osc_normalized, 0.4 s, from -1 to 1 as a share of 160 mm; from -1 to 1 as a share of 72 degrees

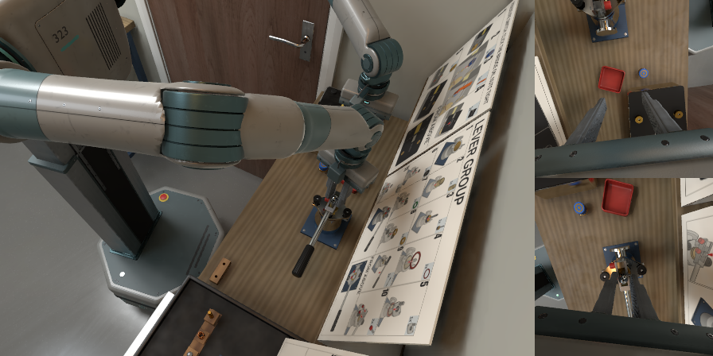R 697 -19 152, -1 0 -100, 86 -51 -1, 25. L 715 181 166, 0 0 -100, -98 20 0, 70. Base. Camera 661 -497 903, -16 54 -83, 96 29 0

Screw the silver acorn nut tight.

[-0.004, 0.003, 0.232, 0.000, 0.000, 0.000, 0.61, 0.000, 0.000, 0.000, 0.000, 0.000, 0.000, -0.09, 0.000, 0.000, 0.000]
